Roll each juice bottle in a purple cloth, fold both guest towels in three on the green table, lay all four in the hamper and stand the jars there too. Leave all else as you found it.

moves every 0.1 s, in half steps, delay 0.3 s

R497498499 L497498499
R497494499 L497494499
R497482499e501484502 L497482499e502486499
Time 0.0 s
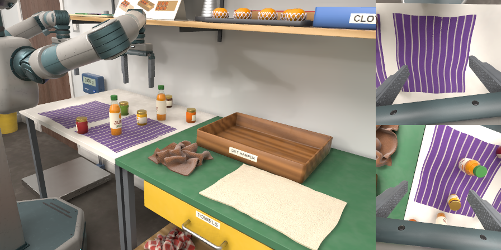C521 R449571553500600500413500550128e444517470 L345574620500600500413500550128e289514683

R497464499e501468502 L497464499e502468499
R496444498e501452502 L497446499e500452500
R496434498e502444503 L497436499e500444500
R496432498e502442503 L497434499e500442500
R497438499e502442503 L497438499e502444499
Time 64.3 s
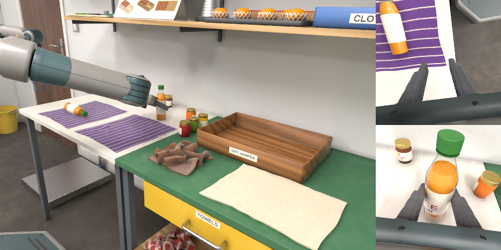C521 R470614614554550568578500438051e457560488 L312597614501600500436500423045e227520622

R484446477495506506500
R478458467489514512500
R473468460484520518500
R470472455482522520500
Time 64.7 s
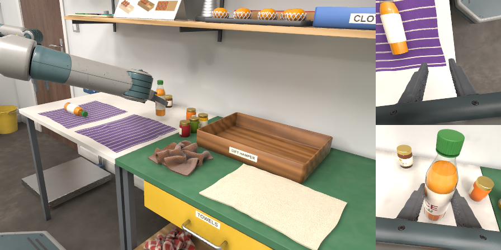C521 R469605611554551567578500437051e459554487 L312597614501600500436500423045e227520622

R470474455480524521500
R467476452480524521500
R467474452480524521500
R467478452480524521500
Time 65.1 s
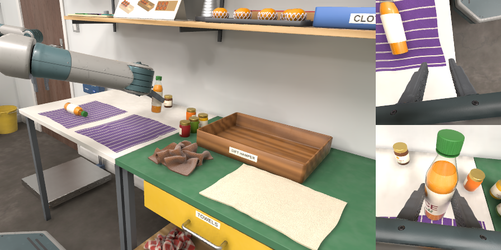C521 R465601606555560557571501430051e460550488 L312597614501600500436500423045e227520622

R468486456484524523500
R467498462488526528500
R466510465491528530500
R468514466495530532500
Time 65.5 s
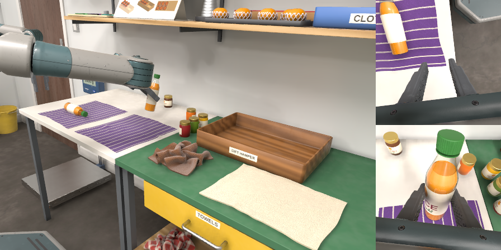C521 R460598598554573541560501420051e459545493 L312597614501600500436500423045e227520622

R468516466495530532500
R466514468495528532500
R464512469494528531500
R466512468494528531500
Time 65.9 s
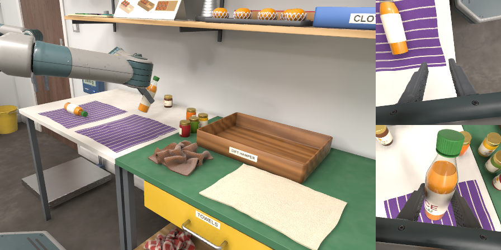C521 R455600593546584530546507411051e458546494 L312597614501600500436500423045e227520622

R464512469496528529500
R463514467496528529500
R464512469497528531500
R464512469495530532500
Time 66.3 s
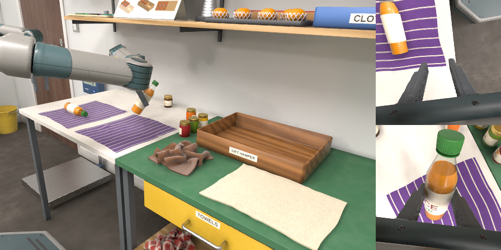C521 R450602588536591522532510406051e458547495 L312597614501600500436500423045e227520622

R464512469495530532500
R464510469494528531500e498516494
R464510469494528531500e500514490
R464510469494528531500
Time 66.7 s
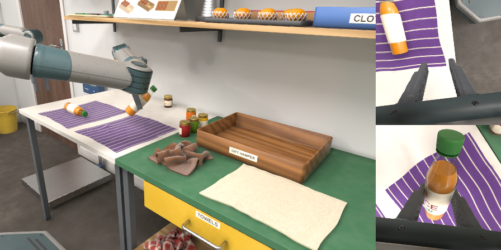C521 R443605583521597514512512401051e457551494 L312597614501600500436500423045e227520622

R463510470495528532500
R464508471495528532500
R464510471495530532500
R464510471495530532500
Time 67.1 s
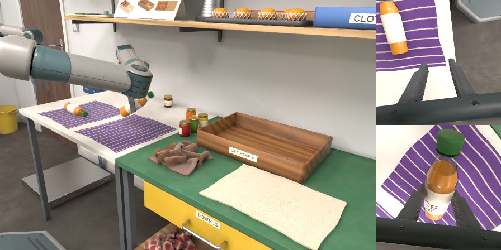C521 R437608579505599509494510401051e457554492 L312597614501600500436500423045e227520622

R464508471494528531500
R464510471496528529500
R465516473500530529500
R468526474506532527500
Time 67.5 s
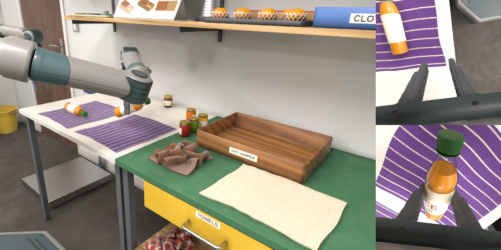C521 R432609575491599507479505402051e457557489 L312597614501600500436500423045e227520622

R470534474512532525500
R469536473514532524500
R471538471514532524500
R472538473514532524500
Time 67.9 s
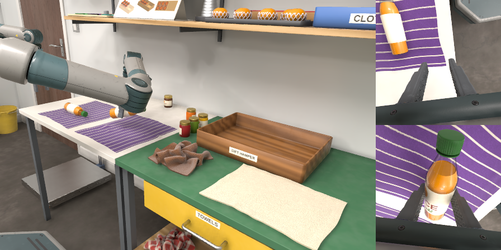C521 R427613571477597510462501407051e458563483 L312597614501600500436500423045e227520622

R470536474514532524500
R473534475514532524500
R480524482510522518500
R489512488
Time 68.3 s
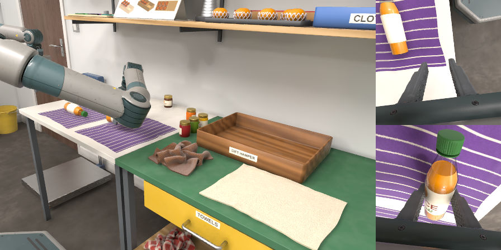C521 R422620567466591525444502417051e457573467 L312597614501600500436500423045e227520622

hold
R498498497501502502500
hold
hold
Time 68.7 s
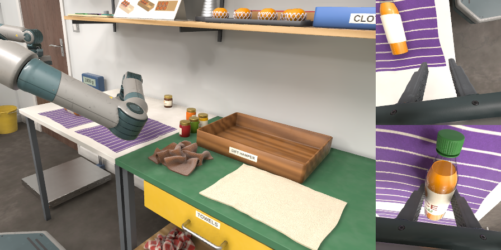C521 R419624564462587532436500423051e456577460 L312597613501600500436500423045e227520622

R499504498
R499512498
R499518498
R499518498
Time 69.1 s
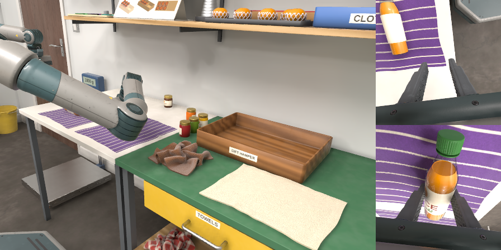C521 R419624564462587532436500423051e456577459 L312597614501600500436500423045e227520622

R499512498
R499508498
R501504497
R501504497
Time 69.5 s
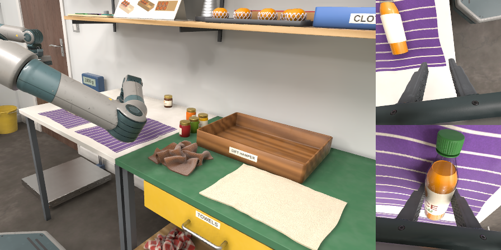C521 R419627564462587532436500423051e456579459 L312597614501600500436500423045e227520622

hold
hold
hold
R499502498499500498510
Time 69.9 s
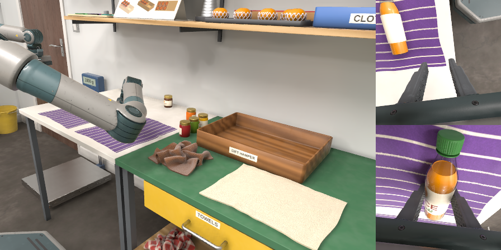C521 R419628565462587532436500423051e455579459 L312597614501600500436500423045e227520622

R499500498499500498503
R499500498500500500495
hold
R499498498500500500504
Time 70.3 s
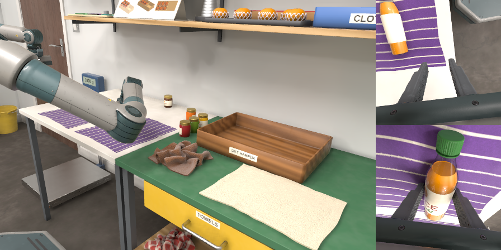C521 R419628564462587532436500423054e455579459 L312597614501600500436500423045e227520622

hold
R499498498500500500504
hold
R501498497500500500503
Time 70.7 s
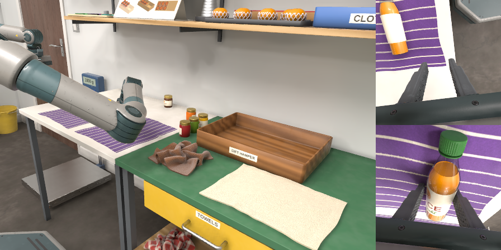C521 R419628564462587532436500423059e455579459 L312597614501600500436500423045e227520622

hold
hold
hold
R502484496
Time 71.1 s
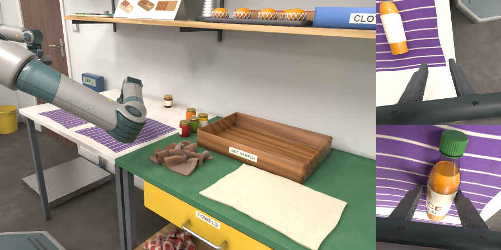C521 R419628564462587532436500423066e455579459 L312597614501600500436500423045e227520622

R507458493
R514434488500500500504
R517418486
R514428485
R508452490
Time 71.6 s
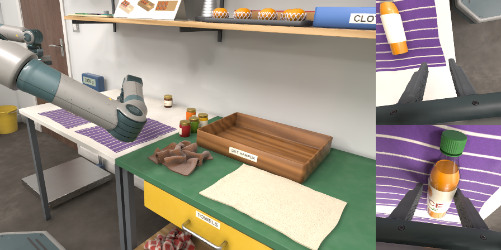C521 R420624564462587532436500423070e457577458 L312597614501600500436500423045e227520622

hold
R501492497
hold
hold
